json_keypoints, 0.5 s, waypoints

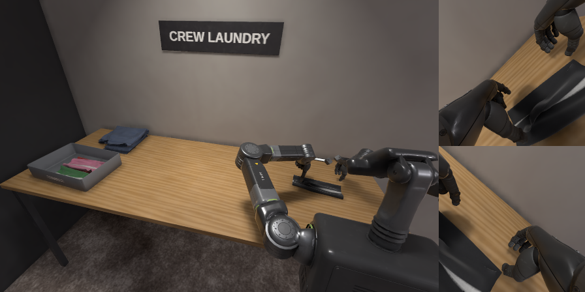R 686 -82 61, 5 1 -100, 99 13 5, 38, tips 15 21 124, 21 73 125, 4 74 125, -13 74 122, -27 76 110. L 646 104 59, 5 -1 -100, -99 16 -5, 63, tips 15 7 124, 15 -100 125, 7 -43 74, -10 -40 66, -21 -39 60. Base. Camera -339 292 733, 83 25 -50, 30 -95 2
{"right": {"points": [679.9, -83.4, 180.3, 657.6, -86.1, 59.0, 714.9, -78.8, 62.1], "thumb": [15.3, 20.6, 124.3], "index": [21.0, 73.5, 125.3], "middle": [3.9, 73.5, 125.4], "ring": [-12.9, 74.1, 121.5], "little": [-27.4, 76.0, 109.6]}, "left": {"points": [640.6, 105.6, 178.9, 605.3, 111.1, 57.0, 687.4, 97.9, 61.1], "thumb": [14.8, 6.6, 124.3], "index": [15.1, -99.6, 125.3], "middle": [6.5, -43.5, 74.5], "ring": [-10.0, -40.0, 66.1], "little": [-21.4, -39.2, 59.8]}, "base": [0.0, 0.0, 0.000]}

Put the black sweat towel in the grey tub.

{"right": {"points": [659.3, -83.8, 188.4, 636.6, -86.5, 67.0, 694.1, -79.1, 70.0], "thumb": [14.5, 21.4, 124.3], "middle": [4.0, 73.6, 125.4], "ring": [-12.8, 74.2, 121.5], "little": [-27.4, 76.2, 109.6]}, "left": {"points": [632.6, 111.3, 184.9, 601.0, 115.4, 63.3, 675.4, 105.2, 66.8], "thumb": [14.8, 1.4, 124.7], "index": [15.1, -92.6, 125.8], "middle": [5.5, -43.5, 74.5], "ring": [-9.9, -40.6, 66.0], "little": [-21.6, -39.4, 59.2]}, "base": [0.0, -0.4, 0.000]}
